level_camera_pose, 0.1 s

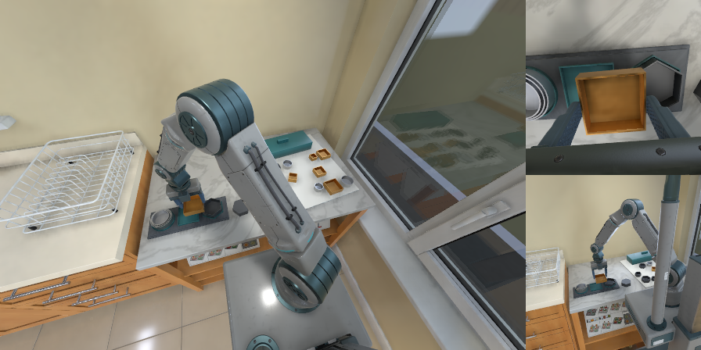R -292 632 373, 0 100 0, 96 0 29, 78. Base. Head -15 51. Camera 736, 0 77 64, 100 0 0
R427658343500600500596500529078 B500500500 E500500

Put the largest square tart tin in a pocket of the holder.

R419660341500600500596500527073
